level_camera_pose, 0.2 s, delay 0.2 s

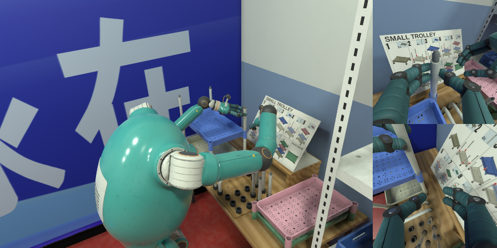R 323 737 1242, 2 73 68, 100 -5 3, 31, tips 0 -25 145, 12 24 147, -12 24 147. L 258 693 1346, 94 35 -6, -6 0 -100, 12, tips 0 15 145, 12 -14 146, -12 -14 146. Base. Camera 1660, -5 48 88, 99 10 0
R581684561502573568600495503031t500500500i500500500m500500500 L565673587594535494494500400012t500500500i500500500m500500500 B500500500

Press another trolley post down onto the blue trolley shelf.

L565679587592538494494499400000t500463474i500531483m500532482
